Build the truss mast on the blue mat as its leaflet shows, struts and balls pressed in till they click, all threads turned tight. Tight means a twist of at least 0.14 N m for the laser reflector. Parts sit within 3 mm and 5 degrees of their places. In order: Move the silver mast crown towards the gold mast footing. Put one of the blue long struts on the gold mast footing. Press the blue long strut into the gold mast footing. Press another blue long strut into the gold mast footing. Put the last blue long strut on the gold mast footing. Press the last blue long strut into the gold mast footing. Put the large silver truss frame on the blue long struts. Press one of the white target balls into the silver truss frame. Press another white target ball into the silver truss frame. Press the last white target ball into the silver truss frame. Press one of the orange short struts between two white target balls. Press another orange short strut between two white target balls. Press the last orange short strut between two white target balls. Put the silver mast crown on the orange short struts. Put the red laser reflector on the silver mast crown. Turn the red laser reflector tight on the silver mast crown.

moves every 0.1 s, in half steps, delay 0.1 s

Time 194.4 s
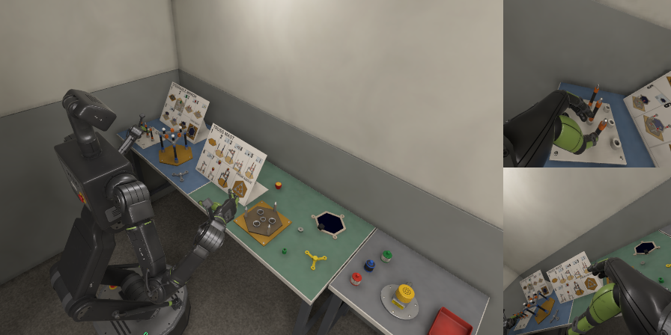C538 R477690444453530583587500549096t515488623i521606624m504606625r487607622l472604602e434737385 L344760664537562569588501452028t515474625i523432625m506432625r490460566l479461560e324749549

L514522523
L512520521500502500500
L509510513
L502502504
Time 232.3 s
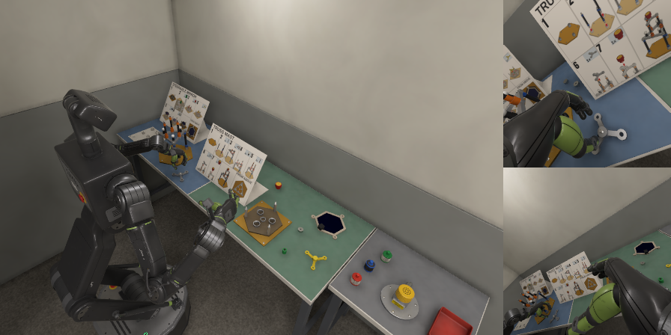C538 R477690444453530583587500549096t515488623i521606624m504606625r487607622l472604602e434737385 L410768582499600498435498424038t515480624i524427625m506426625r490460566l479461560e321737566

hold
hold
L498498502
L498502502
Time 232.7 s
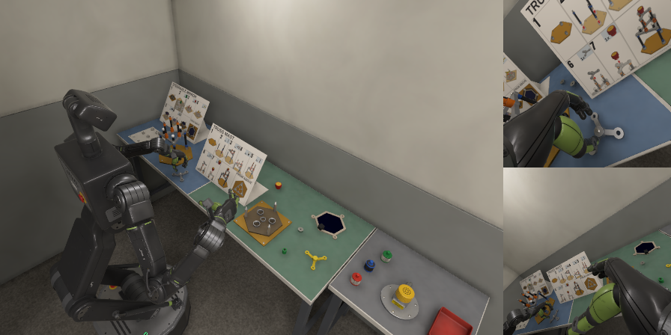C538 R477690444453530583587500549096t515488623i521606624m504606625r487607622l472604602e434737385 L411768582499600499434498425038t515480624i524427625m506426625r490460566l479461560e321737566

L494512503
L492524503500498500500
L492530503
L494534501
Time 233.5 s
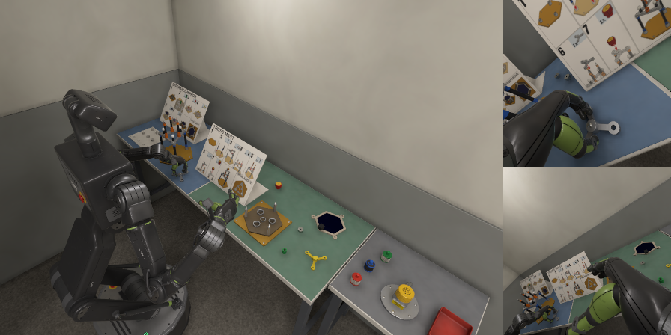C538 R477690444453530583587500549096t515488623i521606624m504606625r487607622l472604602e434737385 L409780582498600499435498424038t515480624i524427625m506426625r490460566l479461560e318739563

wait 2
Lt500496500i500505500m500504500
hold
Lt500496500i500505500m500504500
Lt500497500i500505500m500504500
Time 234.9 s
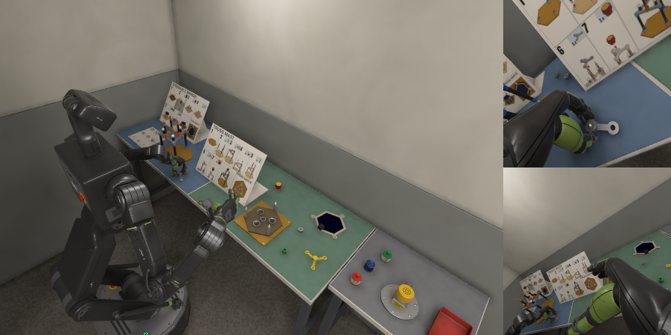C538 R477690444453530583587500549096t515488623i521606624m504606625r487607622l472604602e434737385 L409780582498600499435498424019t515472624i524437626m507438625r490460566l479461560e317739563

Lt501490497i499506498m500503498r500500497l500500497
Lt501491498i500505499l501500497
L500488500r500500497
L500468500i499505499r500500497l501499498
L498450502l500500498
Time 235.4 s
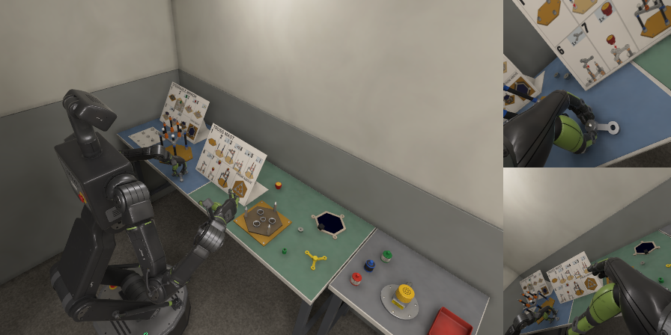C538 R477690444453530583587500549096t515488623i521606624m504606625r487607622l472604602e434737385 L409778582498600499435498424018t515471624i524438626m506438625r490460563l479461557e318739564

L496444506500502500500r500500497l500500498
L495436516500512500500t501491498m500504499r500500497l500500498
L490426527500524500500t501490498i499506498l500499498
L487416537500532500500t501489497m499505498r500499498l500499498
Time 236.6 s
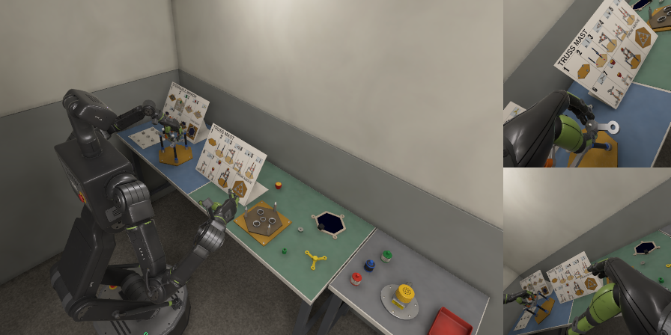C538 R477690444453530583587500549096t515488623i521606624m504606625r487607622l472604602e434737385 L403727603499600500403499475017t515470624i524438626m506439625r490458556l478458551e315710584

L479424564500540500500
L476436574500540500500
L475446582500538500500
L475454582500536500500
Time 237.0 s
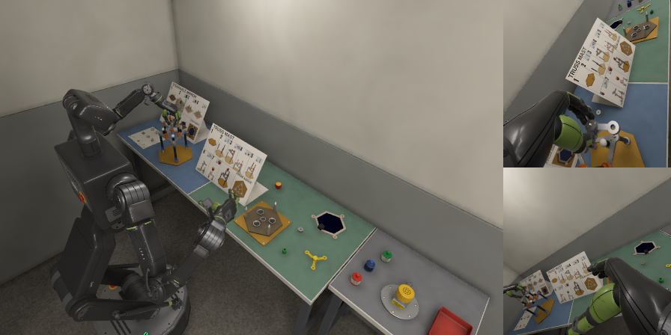C538 R477690444453530583587500549096t515488623i521606624m504606625r487607622l472604602e434737385 L398712618499600499400499504017t515470624i524438626m506439625r490458556l478458551e324700588

L475460578500534500500
L479480560502526500500
L487510535502514500500
L493524515
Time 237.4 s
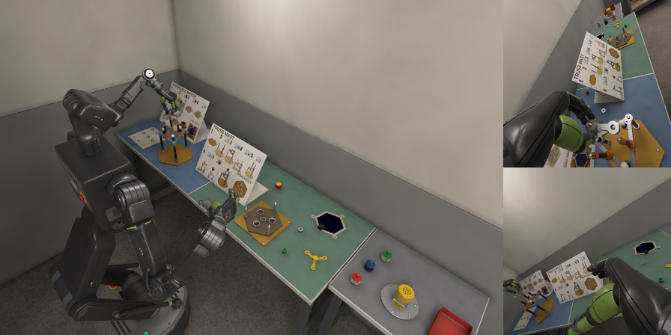C538 R477690445453530583587501549096t515488623i521606624m504606625r487607622l472604602e434737385 L394706633500600499403500525017t515470624i524438626m506439625r490458556l478458551e333691590

L496514506t500490497m500504499
L496502500502500500500
hold
hold
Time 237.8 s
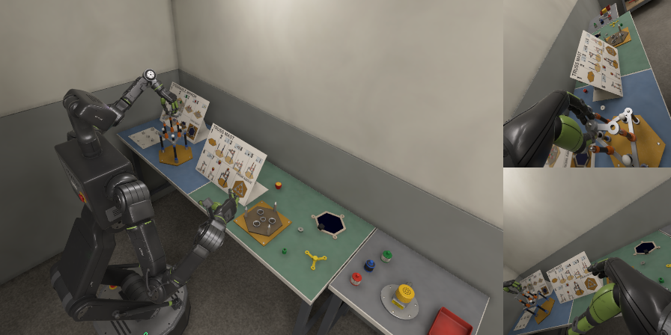C538 R477690444453530583587500549096t515488623i521606624m504606625r487607622l472604602e434737385 L393709634499600499403499526017t515470624i524438626m506439625r490458556l478458551e333692590

L494506499496498500500
L490514499494498498500
L492514499496498498500
L496510500
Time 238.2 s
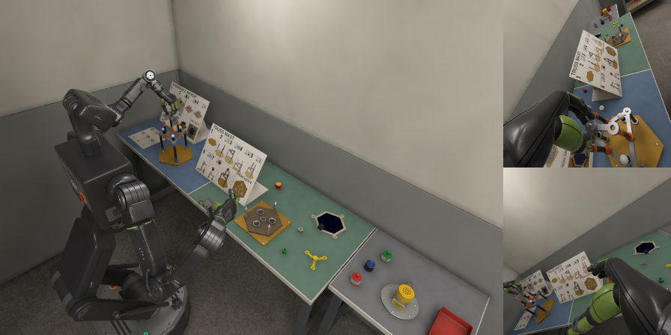C538 R477690444453530583587501549096t515488623i521606624m504606625r487607622l472604602e434737385 L392712634500600497403501525017t515470624i524438626m506439625r490458556l478458551e331693590

L498514498
L498518498
L498520498
L498518498
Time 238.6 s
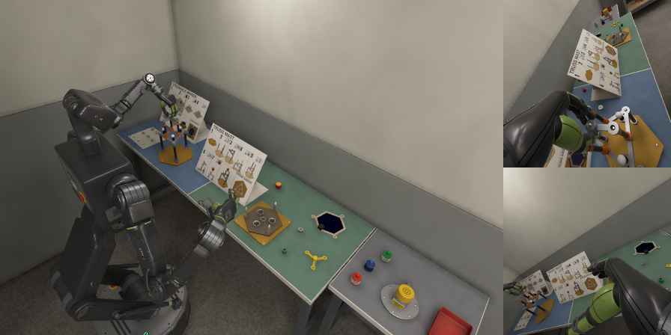C538 R477690444453530583587500549096t515488623i521606624m504606625r487607622l472604602e434737385 L392715634500600497403501525017t515470624i524438626m506439625r490458556l478458551e331696589

L498510500
hold
hold
hold
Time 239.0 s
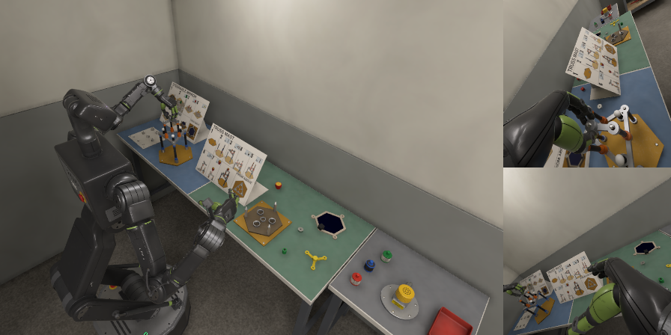C538 R477690444453530583587500549096t515488623i521606624m504606625r487607622l472604602e434737385 L392717634500600497403501525017t515470624i524438626m506439625r490458556l478458551e330696589

L498500498t501495499i499504499m500502499
Lt500499500i500500501m500501500
Lt500502500i500498500m500498500
Lt500504500i500496500m500495500
Lt500510500i500488499m500488500r500501502l500501501
Li500486499m500489500r500503503l500502504
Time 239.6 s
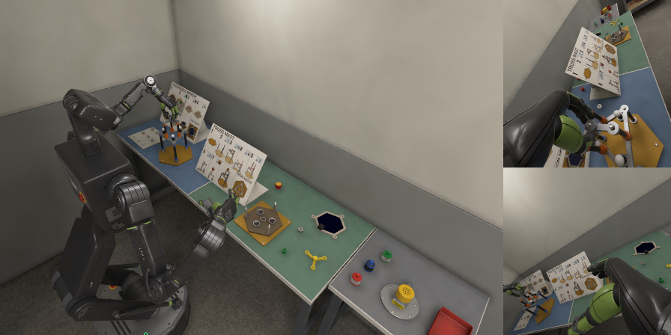C538 R477690444453530583587500549096t515488623i521606624m504606625r487607622l472604602e434737385 L392718634500600497403501525027t514475624i524434626m506433625r490458556l478459551e330696589

Lt500505500i500488499m500493500r500501506l500501503
Li499494499r500501504l501501505
Lt501499500i500501500m501500500r500500503l501501504
Li500504500r500500502l501501504
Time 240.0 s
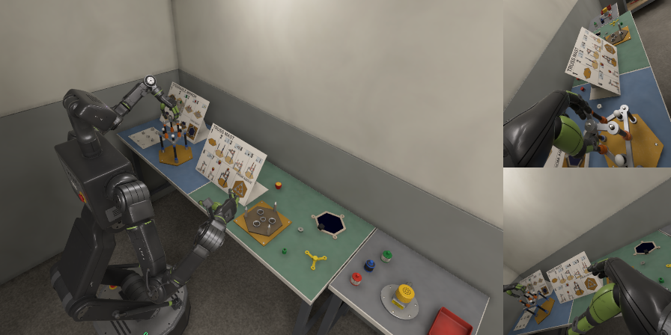C538 R477690444453530583587500549096t515488623i521606624m504606625r487607622l472604602e434737385 L392718634500600497403501525041t515480624i524423625m506427625r490460562l479461557e330696589

Lr500500502l500500502
Lr500500502l500500502
Lr500500502
Lr500500502
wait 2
L498496496
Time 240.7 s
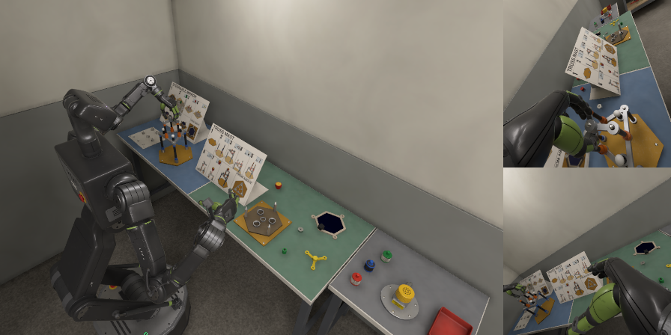C538 R477690444453530583587500549096t515488623i521606624m504606625r487607622l472604602e434737385 L392718634500600497403501525038t515480624i524426625m507427625r490460566l478461560e330696589

hold
hold
L498498500
L498494500t500505500i500496500m500495500
L498472498
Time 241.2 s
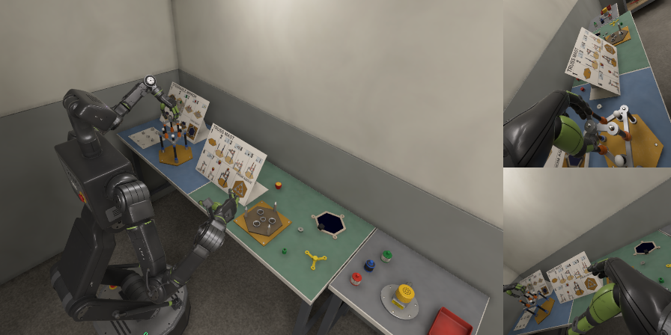C538 R477690444453530583587500549096t515488623i521606624m504606625r487607622l472604602e434737385 L392717634500600497403501525040t515480624i524426625m507426625r490460566l478461560e330696589

L498452496500496500500t500504500
L499454486500482500500
L500468472500464500500
L503484462500450500500
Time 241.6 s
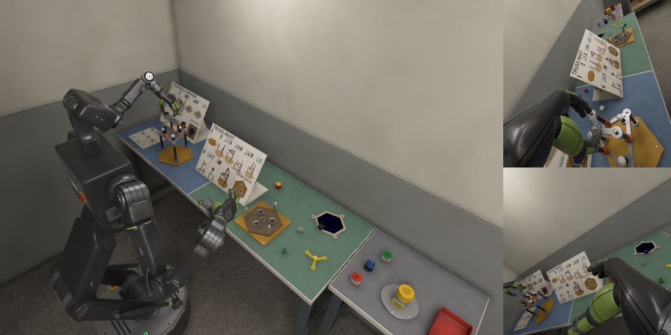C538 R477690444453530583587500549096t515488623i521606624m504606625r487607622l472604602e434737385 L392710632500600497401501516047t515484624i524422625m507422625r490460566l478461560e327696589

L504494458500442500500
L506498458500440500500
L506498458500440500500
L506500458500438500500
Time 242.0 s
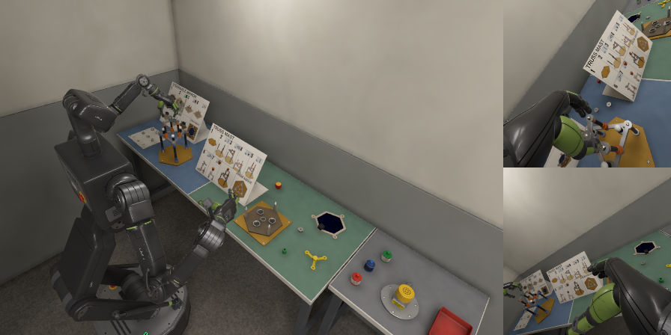C538 R477690444453530583587500549096t515488623i521606624m504606625r487607622l472604602e434737385 L394708623501600498405500469047t515484624i524422625m507422625r490460566l478461560e317701587

L507502458500438500500
L507504460500438502500
L507504460498440502500
L507506460498440500500
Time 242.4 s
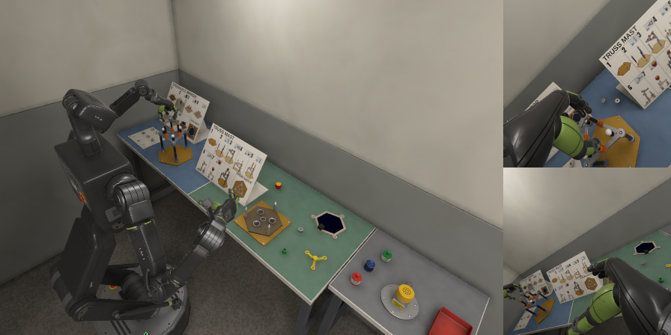C538 R477690444453530583587500549096t515488623i521606624m504606625r487607622l472604602e434737385 L395709615500600500425500434047t515484624i524422625m507422625r490460566l478461560e316702586

L505510462500438500500
L505512462500438500500e536494507
L507512464500440502500e535478511
L505514466500444502500e535470511
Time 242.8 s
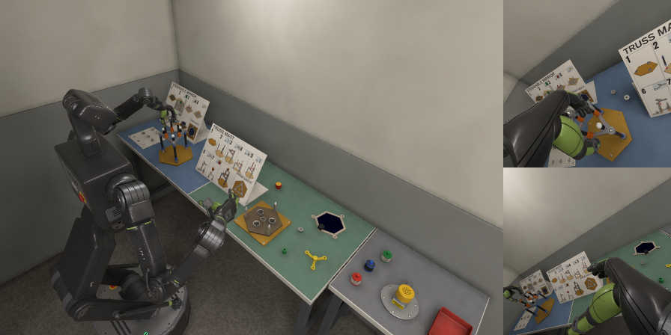C538 R477690444453530583587500549096t515488623i521606624m504606625r487607622l472604602e434737385 L397712607500600500461500408047t515484624i524422625m507422625r490460566l478461560e323701588

L505514470500450502500e533460511
L506514470498452500500e525432514
L505514470498452500500e523404514
L502514472500448502500e529398510
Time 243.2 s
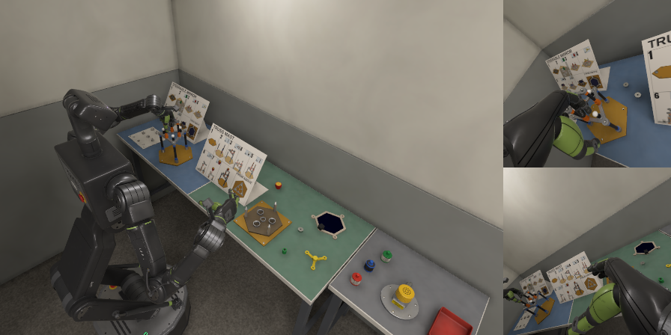C538 R477690444453530583587501549096t515488623i521606624m504606625r487607622l472604602e434737385 L399715601500600500498500400047t515484624i524422625m507422625r490460566l478461560e328687591

Re500498500 L503518470498444502500e542402502
L503518468500444500500e549412494
L500514472500450500500e549436490
L500510480500460502500e539460491
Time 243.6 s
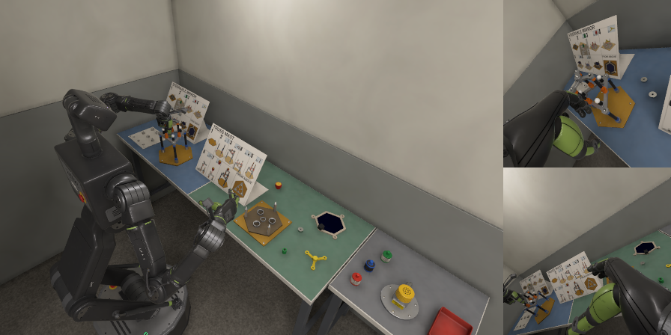C538 R477690444453530583587500549096t515488623i521606624m504606625r487607622l472604602e434737385 L400719594499600500537500407047t515484624i524422625m507422625r490460566l478461560e338669590

L499506490500478502500e525480494
hold
hold
L496498500
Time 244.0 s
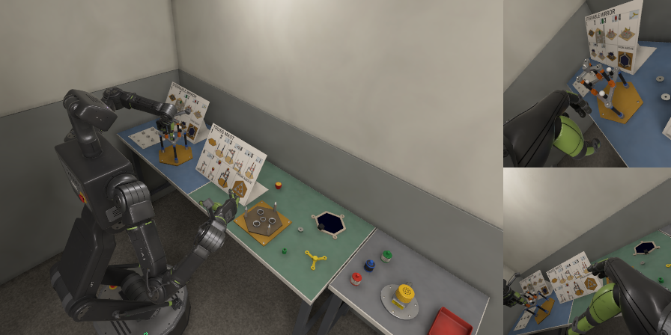C538 R477690444453530583587501549096t515488623i521606624m504606625r487607622l472604602e434737385 L400720592498600500550501414047t515484624i524422625m507422625r490460566l478461560e341667589

hold
B500499500
B502495497
B506487493
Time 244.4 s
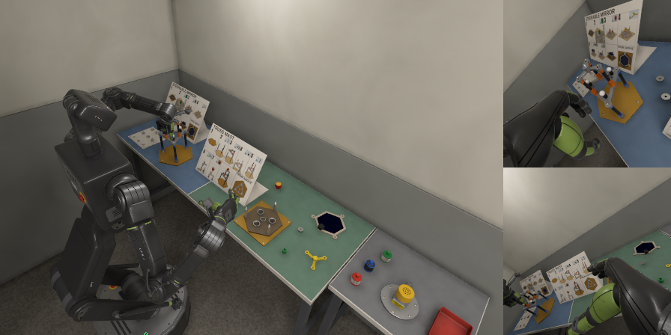C538 R477690444453530583587500549096t515488623i521606624m504606625r487607622l472604602e434737384 L400720592498600500550501413047t515484624i524422625m507422625r490460566l478461560e342667589

B511478488
L508498497500500500500 B515469484
B518461479
B521454476
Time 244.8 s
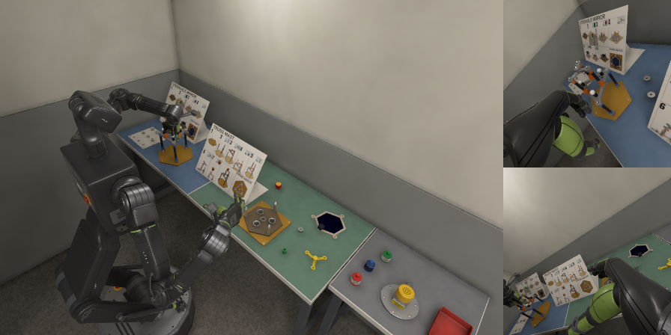C538 R489690434457530585590500545096t515488623i521606624m504606625r487607622l472604602e443737376 L419720585499600500546500411047t515484624i524422625m507422625r490460566l478461560e361667584

B524448473
B526444470
B527440468
B528438467
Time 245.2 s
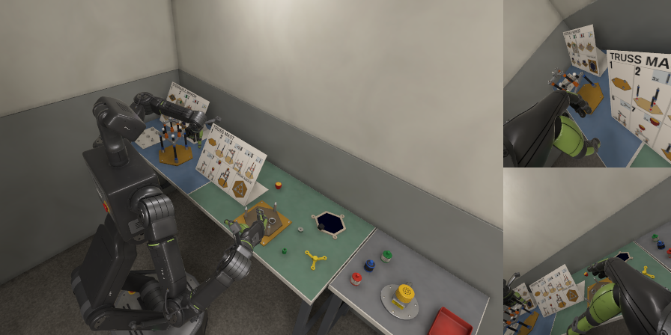C538 R507690416464530588593500538096t515488623i521606624m504606625r487607622l472604602e459737359 L449720572499600500539500408047t515484624i524422625m507422625r490460566l478461560e395667574

B528437467
B528438467
B527440469
B525444470
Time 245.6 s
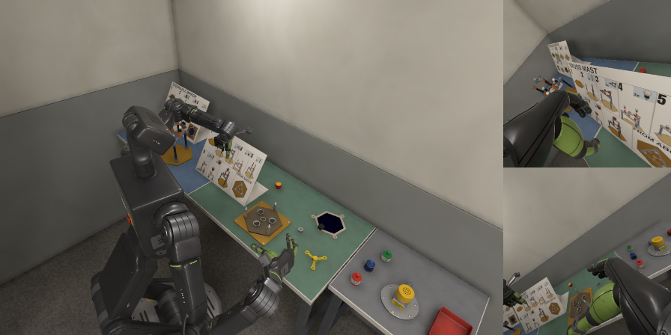C538 R529690389473530591596501528096t515488623i521606624m504606625r487607622l472604602e476737339 L487720551499600500530500404047t515484624i524422625m507422625r490460566l478461560e432667559

B523449473
B521455476
B518461479
B515469483
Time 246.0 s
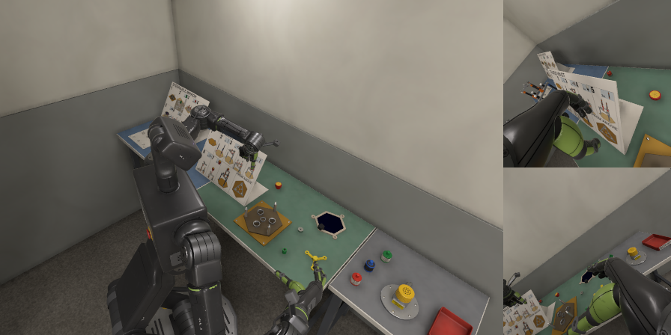C538 R544690367480530593598501521096t515488623i521606624m504606625r487607622l472604602e486737322 L515720532499600500522500402047t515484624i524422625m507422625r490460566l478461560e459667545

B511477488
B506486493
hold
hold
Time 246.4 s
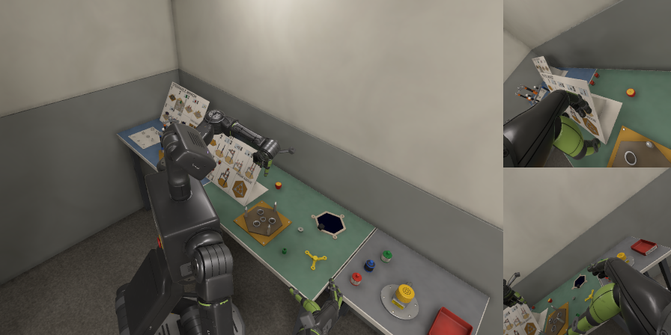C538 R550690358483530594598501518096t515488623i521606624m504606625r487607622l472604602e489737317 L526720523498600500519501402047t515484624i524422625m507422625r490460566l478461560e468667540

hold
hold
hold
hold
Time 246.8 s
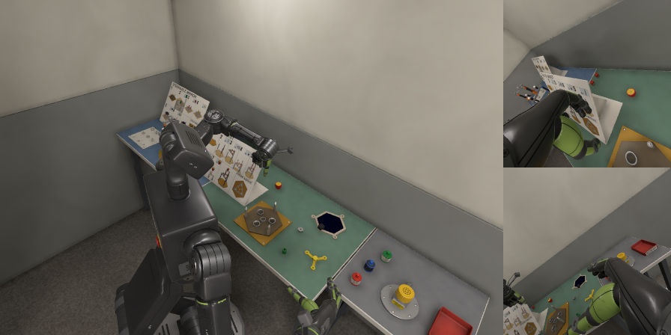C538 R549690359483530594598500518096t515488623i521606624m504606625r487607622l472604602e489737317 L525720524499600500519500402047t515484624i524422625m507422625r490460566l478461560e468667540

hold
hold
hold
L519508514500498500500e513490491
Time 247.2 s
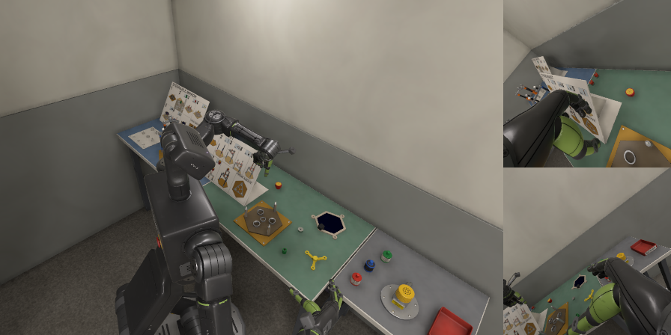C538 R550690358483530594598501518096t515488623i521606624m504606625r487607622l472604602e489737317 L525720523499600500519500402047t515484624i524422625m507422625r490460566l478461560e468667540

L544518524500496500500e524474482
L565524534500496500500e539466469
L577528541500494500500e549480464
L583532545498492498500e555508464
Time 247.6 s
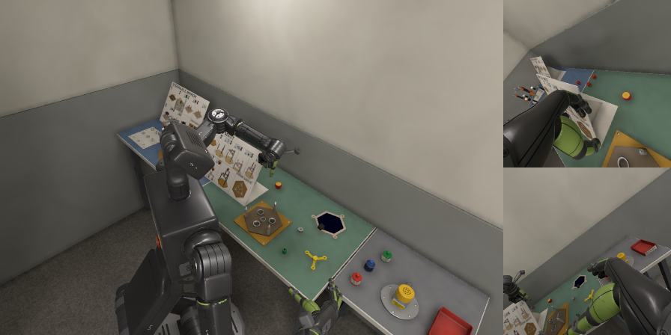C538 R550690359483530594598500518096t515488623i521606624m504606625r487607622l472604602e490737317 L536724529498600500522500402047t515484624i524422625m507422625r490460566l478461560e476662534

L582536547498494498500e559526463
L574546552500494498500
L564556556500494498500
L545566560500494498500
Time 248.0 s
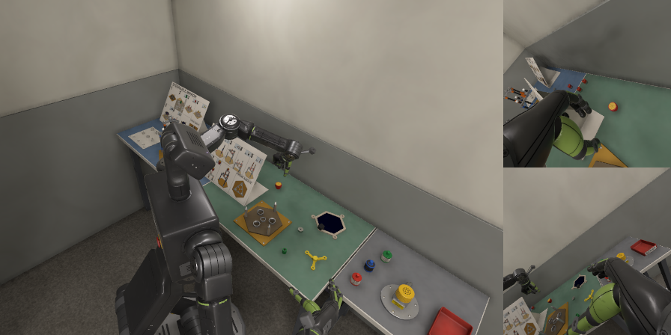C538 R550690359483530594598501518096t515488623i521606624m504606625r487607622l472604602e489737317 L553733540498600499527500404047t515484624i524422625m507422625r490460566l478461560e488670526

L525574562500494498500
L501582560500492498500
L483586559500492498500
L473586556500494498500
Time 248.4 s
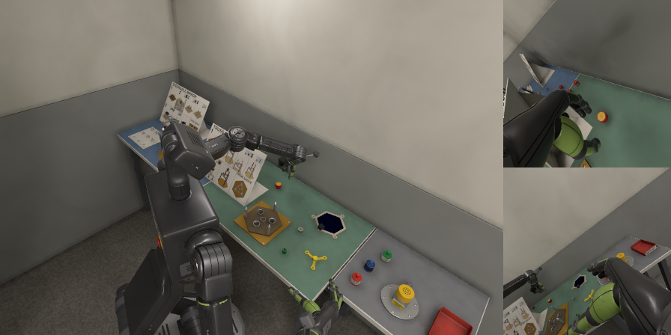C538 R550690359483530594598501518096t515488623i521606624m504606625r487607622l472604602e489737317 L557749553499600499532500405047t515484624i524422625m507422625r490460566l478461560e492682523

L469580554500494498500
L472568544500494498500
L479552534
L488528519500498500500
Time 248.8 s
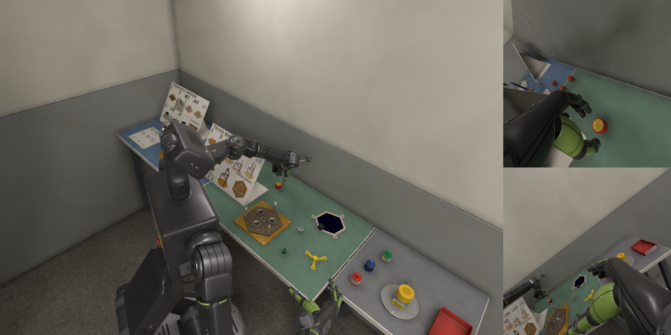C538 R550690359483530594598500518096t515488623i521606624m504606625r487607622l472604602e489737317 L551766563499600499535499407047t515484624i524422625m507422625r490460566l478461560e490692524

hold
L498498500
hold
hold
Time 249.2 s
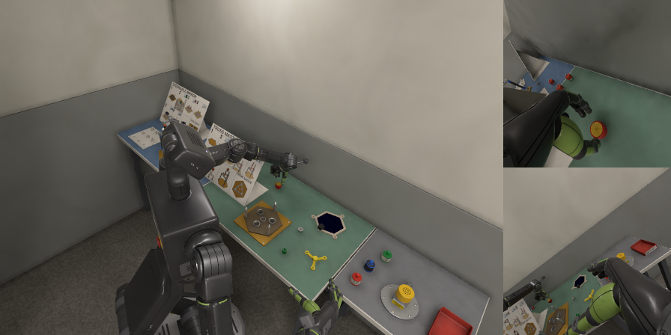C538 R550690359483530594598500518096t515488623i521606624m504606625r487607622l472604602e489737317 L551768565499600499536499407047t515484624i524422625m507422625r490460566l478461560e490693523

hold
L498500502
hold
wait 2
L496518500
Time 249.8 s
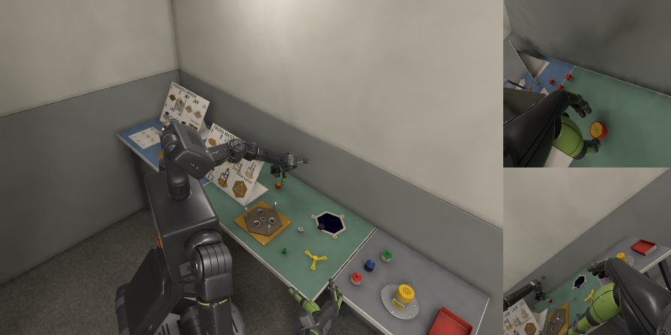C538 R550690359483530594598500518096t515488623i521606624m504606625r487607622l472604602e489737317 L551768565499600499536499407047t515484624i524422625m507422625r490460566l478461560e490693523

L494536498502500498500
L494544498
L496540498
L496524500
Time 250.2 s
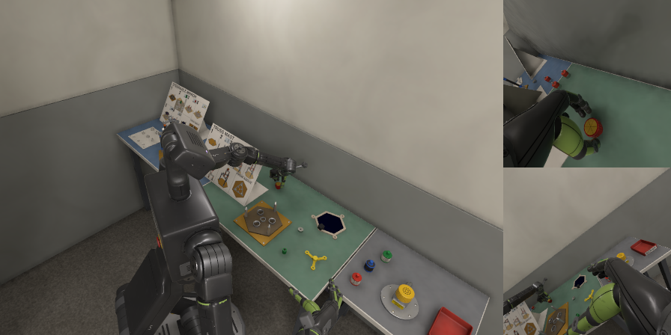C538 R550690359483530594598501518096t515488623i521606624m504606625r487607622l472604602e489737317 L550778564499600500536500407047t515484624i524422625m507422625r490460566l478461560e491699520

hold
L498498500
hold
Lt500494500i500504500m500505500
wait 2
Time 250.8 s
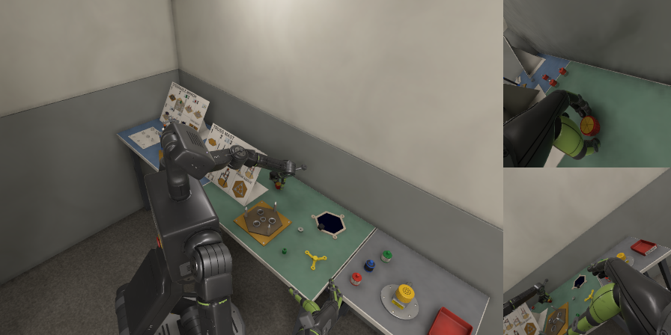C538 R550690359483530594598500518096t515488623i521606624m504606625r487607622l472604602e489737317 L550778564500600500536500407042t515481624i524424625m507424625r490460566l478461560e492699520

Lt500496500i500503500m500504500
Lt500497500i500503500m500504500
Lt500497500i500503500m500504500
Lt500496500i500503500m500504500
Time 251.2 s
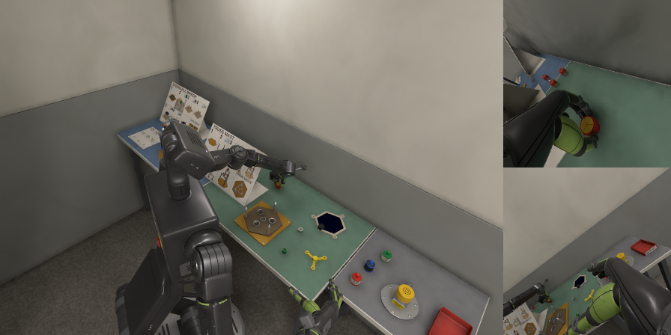C538 R550690359483530594598500518096t515488623i521606624m504606625r487607622l472604602e489737317 L550778564500600500536500407033t515477624i524429625m507429625r490460566l478461560e492699520

Lt500501500i500503501m500499500
Li500503501
Lt500499500i500499500m500501500
Lt500493499i499501499m500504499r500500499l501500499
Lt501488498i499504499m499506499r500500497l501500497
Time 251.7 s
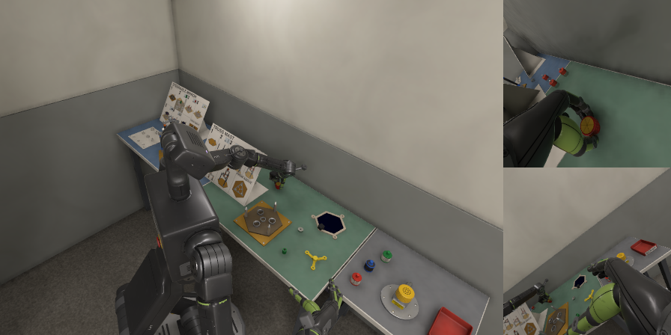C538 R550690359483530594598500518096t515488623i521606624m504606625r487607622l472604602e489737317 L550778564500600500536500407032t515477624i524430625m507430625r490460566l479461560e492699520

L496494502t500493499i500502500m500504499
L496476502t500493499i500503500m500504499r500500497l501500497
L498454500t500491498i500504499m500505498r500500497l501500497e494464520
L502442496t500490498m500506498
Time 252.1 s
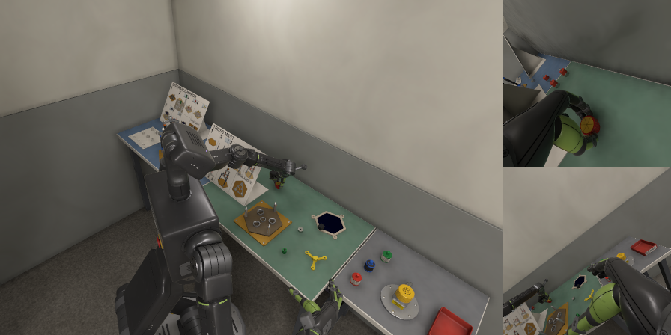C538 R550690359483530594598501518096t515488623i521606624m504606625r487607622l472604602e489737317 L550775564500600500536500407030t515475625i524431626m507430625r490460562l479461557e490696522

L505436490r500500497l500500498
L516424475500502500500t501489497i499505499r500499497l500500498
L525412462500504500500t501488497l500500498
L530408452500504500500m499507498r500499498l500499498
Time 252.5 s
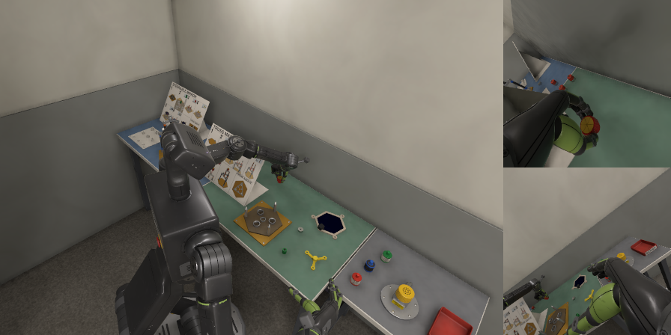C538 R550690359483530594598500518096t515488623i521606624m504606625r487607622l472604602e489737317 L553760561500600500535500406029t515475624i524431625m507430625r490460559l479461554e490686524

L530408450500504500500t501487497i499506499r500499498e519450484
L526406448500504500500l500499499e518448481
L519406445500504500500r500499499l500499499e511448485
L503410442500504500500r499499499e501446494
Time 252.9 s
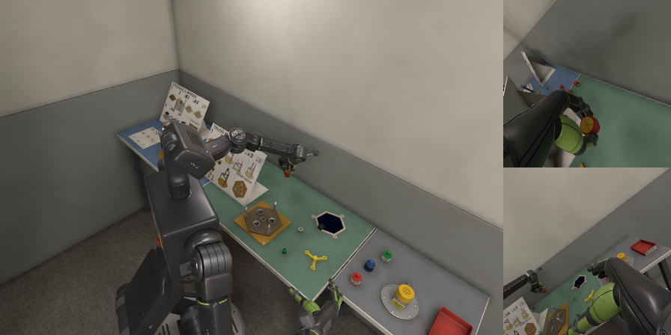C538 R550690359483530594598501518096t515488623i521606624m504606625r487607622l472604602e489737317 L560741549500600500533500405029t515475624i523431625m506430625r490459557l479460552e493675521

L489408439500504500500
L471416437500504500500
L459422434500504500500
L447430435500506502500e469434509
